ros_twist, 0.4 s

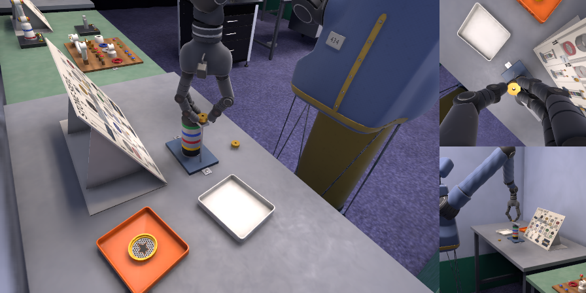R 679 -12 1001, -1 0 -100, 75 -67 -1, 18, tips 0 -21 177, 15 18 178, -15 20 178. Base. Camera 968 431 1347, -47 -60 -65, -82 56 8

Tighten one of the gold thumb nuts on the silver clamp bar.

twist: {linear: {x: 0.004, y: -0.002, z: -0.001}, angular: {x: -0.01, y: 0.01, z: -1.09}}
gripper: {position: 0.000}
thumb: {thumb_x: 0.000, thumb_y: 0.019, thumb_z: -0.009}
index: {index_x: 0.000, index_y: -0.016, index_z: -0.005}
middle: {middle_x: 0.000, middle_y: -0.017, middle_z: -0.006}
cmd_vel: {linear: {x: 0.000, y: 0.000}, angular: {z: 0.000}}
